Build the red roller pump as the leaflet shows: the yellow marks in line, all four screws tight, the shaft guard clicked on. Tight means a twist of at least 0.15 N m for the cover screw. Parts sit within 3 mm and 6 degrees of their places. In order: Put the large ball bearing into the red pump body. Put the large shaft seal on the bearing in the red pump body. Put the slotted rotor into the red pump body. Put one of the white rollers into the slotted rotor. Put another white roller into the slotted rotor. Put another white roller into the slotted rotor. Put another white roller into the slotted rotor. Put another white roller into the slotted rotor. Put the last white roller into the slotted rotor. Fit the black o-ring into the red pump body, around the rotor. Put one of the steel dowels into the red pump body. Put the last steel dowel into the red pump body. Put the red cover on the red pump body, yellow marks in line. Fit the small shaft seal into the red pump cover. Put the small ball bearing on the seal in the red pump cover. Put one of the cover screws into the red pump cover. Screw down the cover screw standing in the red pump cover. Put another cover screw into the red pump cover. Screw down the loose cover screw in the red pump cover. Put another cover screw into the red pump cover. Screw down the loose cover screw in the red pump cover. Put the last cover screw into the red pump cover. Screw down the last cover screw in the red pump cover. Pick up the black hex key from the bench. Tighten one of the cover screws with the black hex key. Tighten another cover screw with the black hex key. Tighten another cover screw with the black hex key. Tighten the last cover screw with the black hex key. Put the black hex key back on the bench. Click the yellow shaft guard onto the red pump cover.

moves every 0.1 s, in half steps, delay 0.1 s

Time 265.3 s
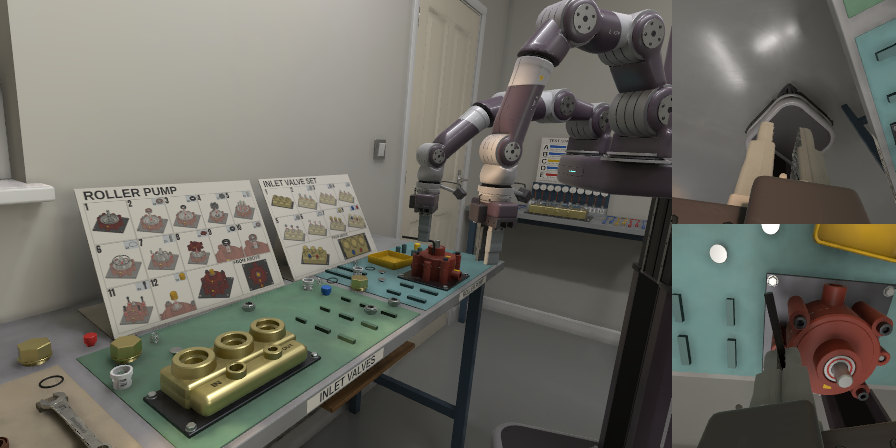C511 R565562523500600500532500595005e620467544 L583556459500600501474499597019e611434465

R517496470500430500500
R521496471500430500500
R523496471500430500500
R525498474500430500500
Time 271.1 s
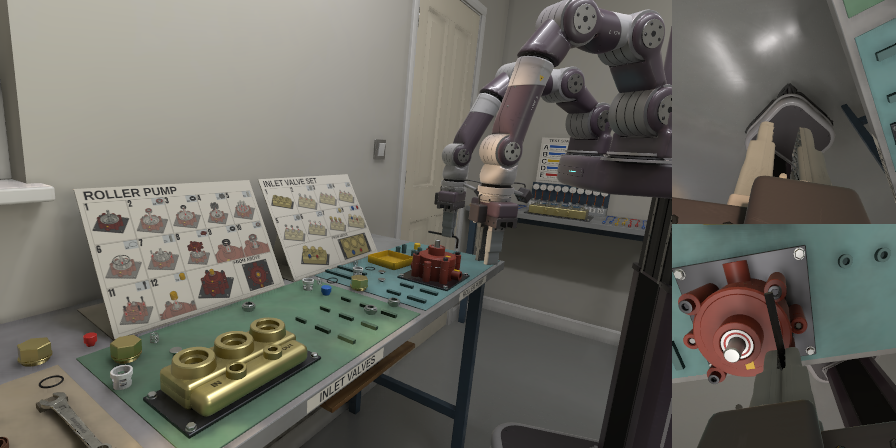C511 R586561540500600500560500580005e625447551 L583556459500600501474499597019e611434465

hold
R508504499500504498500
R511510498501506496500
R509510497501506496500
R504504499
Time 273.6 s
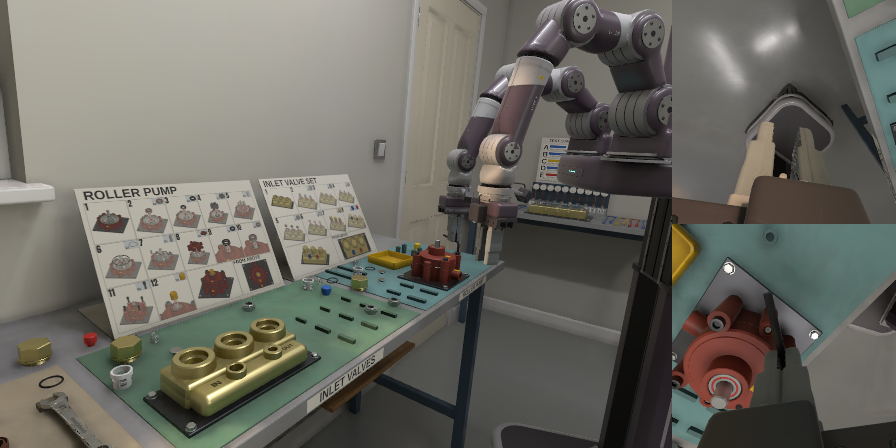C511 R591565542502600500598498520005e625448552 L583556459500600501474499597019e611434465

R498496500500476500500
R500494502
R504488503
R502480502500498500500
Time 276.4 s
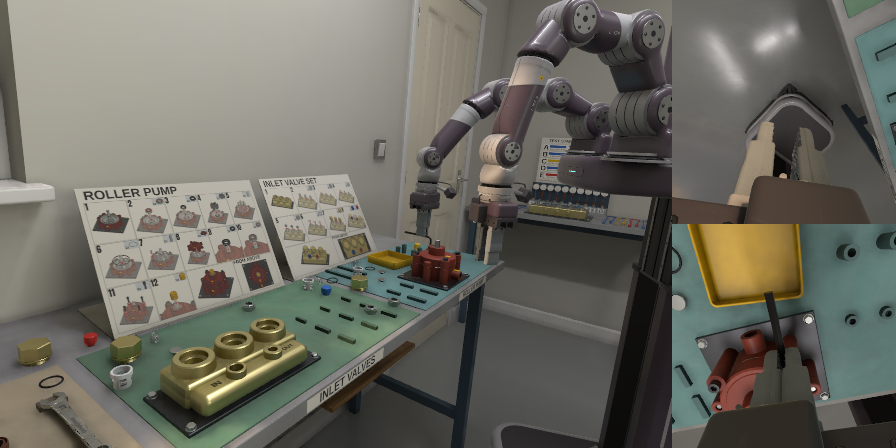C511 R570564552500600498567502575005e619458560 L583556459500600501474499597019e611434465

R514500511500552500500
R515500509500554500500
R517500509500554498500
R517500507500552498500
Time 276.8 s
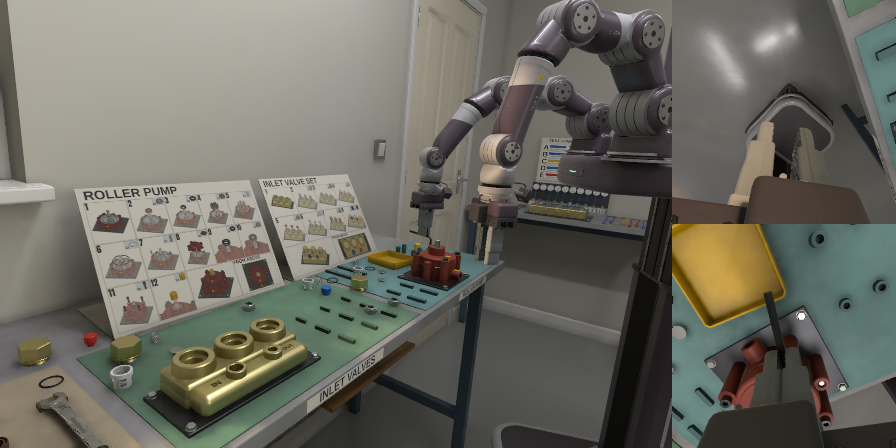C511 R572564554498600499587502549005e620456561 L583556459500600501474499597019e611434465

R513500504500536498500
hold
hold
hold
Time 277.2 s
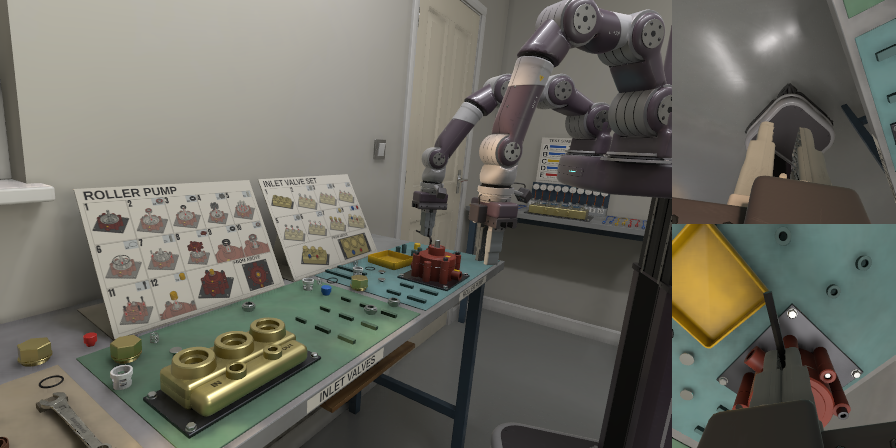C511 R573564555499600500596502528005e620455561 L583556459500600501474499597019e611434465

R502500500500492500500
R498498500500482500500
R498498500500482500500
R500494500
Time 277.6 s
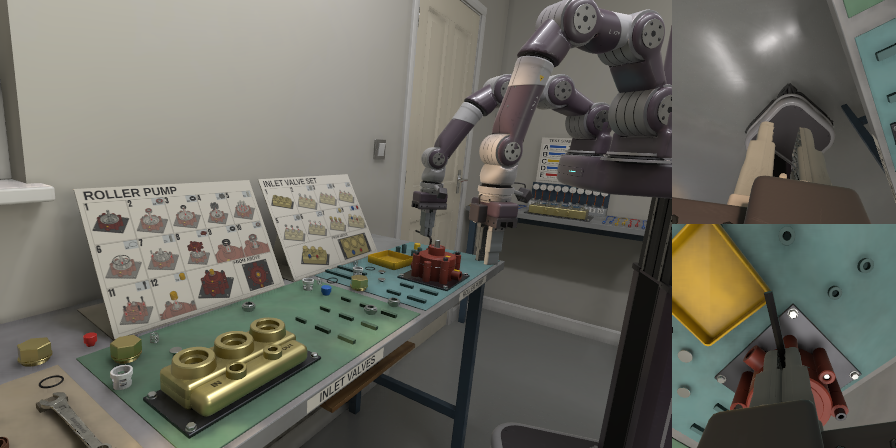C511 R573564555499600499595502531005e620455561 L583556459500600501474499597019e611434465

R502488500
R502480500500500500500
R500476498500504500500
R495476491500510500500
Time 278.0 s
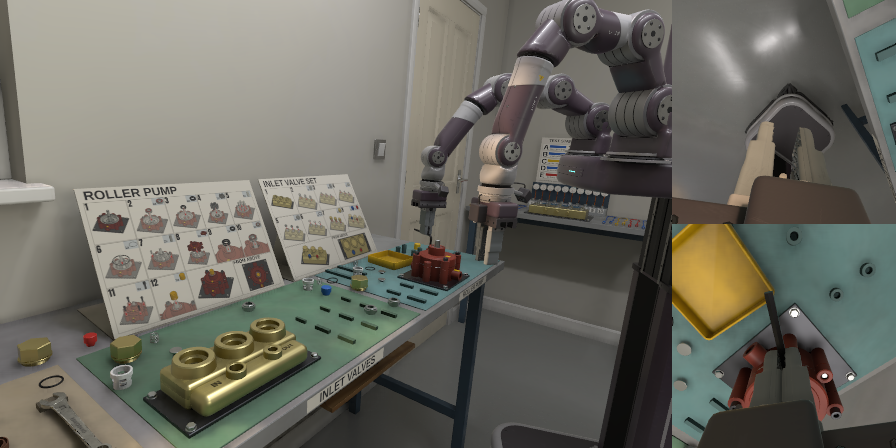C511 R573563554499600499593501537005e620454561 L583556459500600501474499597019e611434465

R484486475500518500500
R471496458500524498500
R463504445500528498500
R459504442500528500500
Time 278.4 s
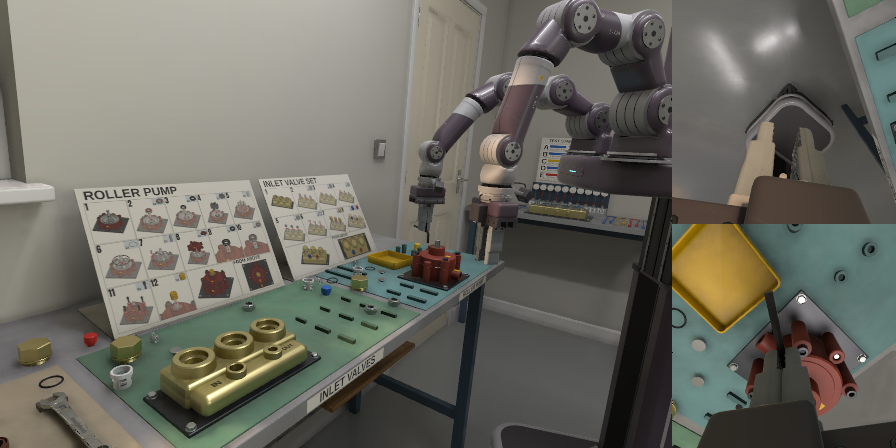C511 R569560549500600500597500525005e620455558 L584556459500600501474499597019e611434465

R469504454500522502500
R480502472498514502500
R492500488
hold
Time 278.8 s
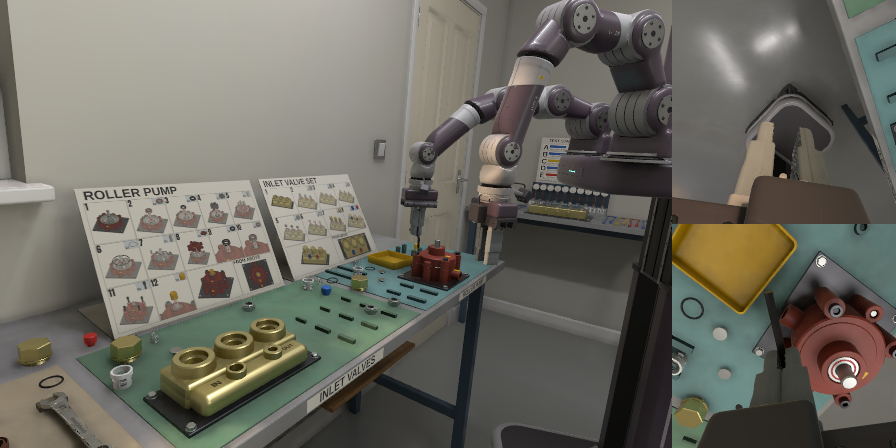C511 R562561540500600500600500510005e618465553 L583556459500600501474499597019e611434465

hold
hold
R503502496500496502500
R502506490502492502500
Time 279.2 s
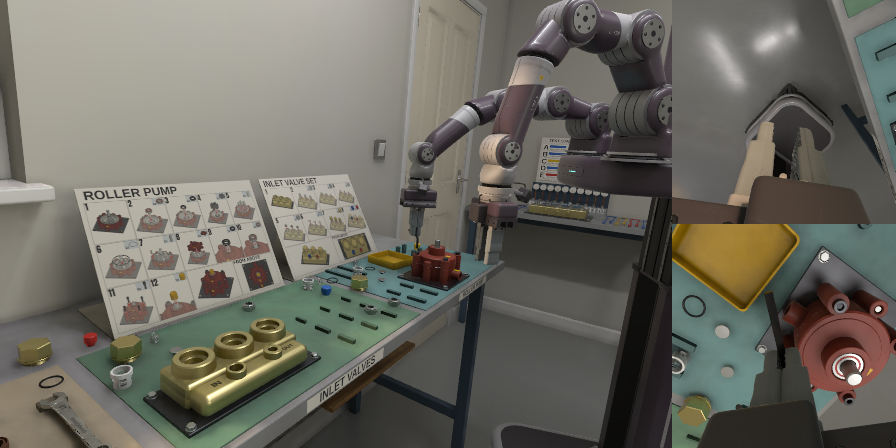C511 R561561539500600500600500509005e618465553 L583556459500600501474499597019e611434465

R501506492502492502500
R502504498
R504502503
R504502503
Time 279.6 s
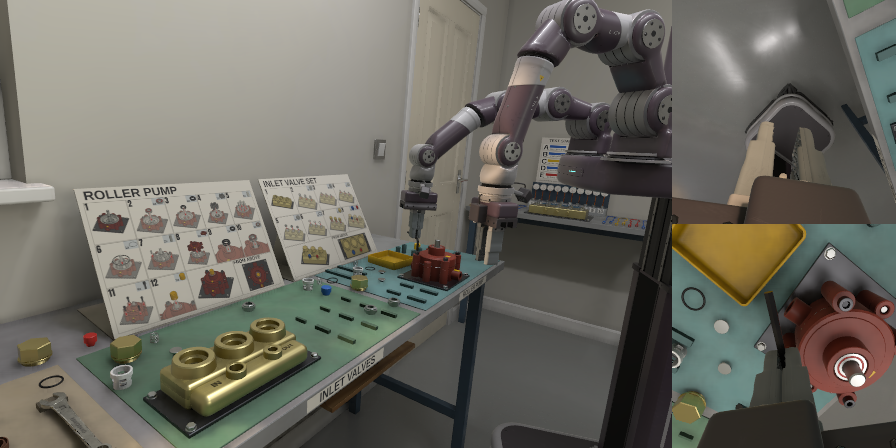C511 R561563538499600500599501513005e618467552 L583556459500600501474499597019e611434465

R502504500
R502506500
hold
hold
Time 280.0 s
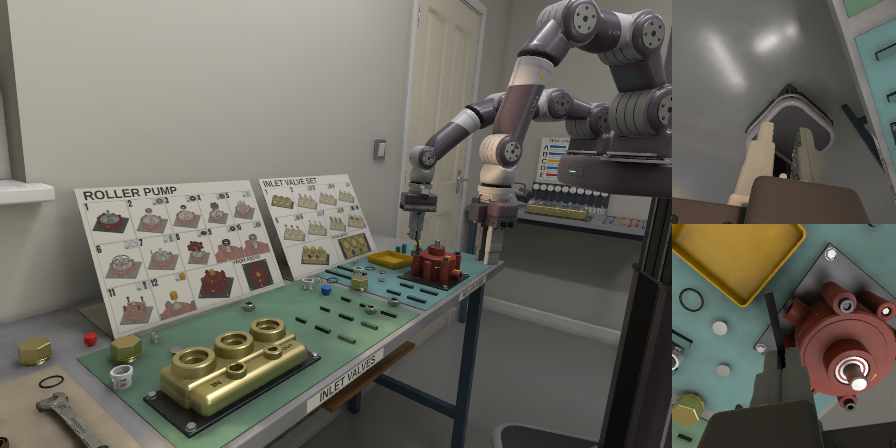C511 R561564538499600500599501513005e618468552 L583556459500600501474499597019e611434465

R504498503
hold
R504498501498504500500
R508498501500520500500
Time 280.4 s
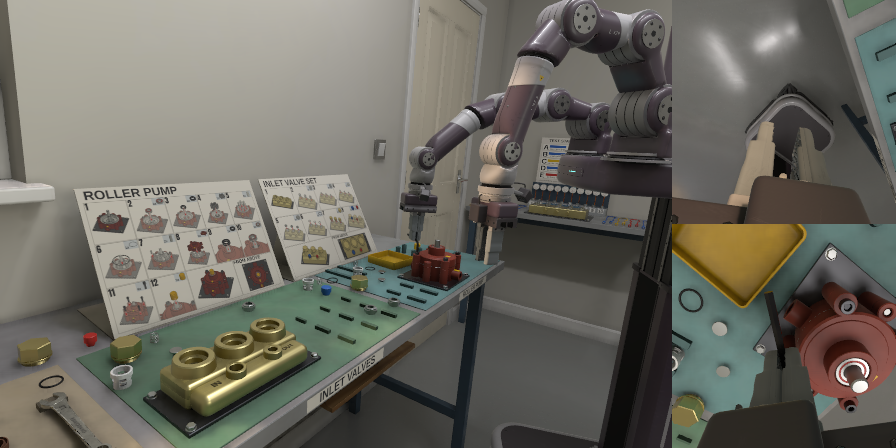C511 R561564538499600500599501513005e618468552 L583556459500600501474499597019e611434465

R512498502500536500500
R516498501500546500500
R516498501498548500500
R516498499498550500500
